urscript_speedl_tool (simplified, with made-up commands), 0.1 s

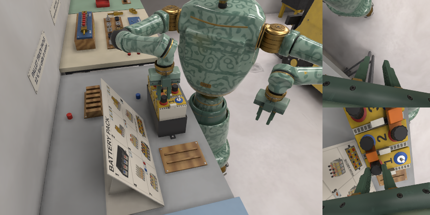R 15 573 687, 0 100 -1, 99 0 17, 26. L 420 655 645, 0 100 0, 81 0 -58, 32. Base. Camera 772, 1 68 74, 100 -1 0

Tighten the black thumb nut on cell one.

right: speedl(in_tool([0.000, 0.000, 0.000, -0.01, 0.00, -2.18]), a=5)
right: rq_move(161)
left: speedl(in_tool([0.000, 0.000, 0.000, 0.00, 0.00, 0.00]), a=5)
left: rq_move(181)
set_base([0.000, 0.000, 0.00])
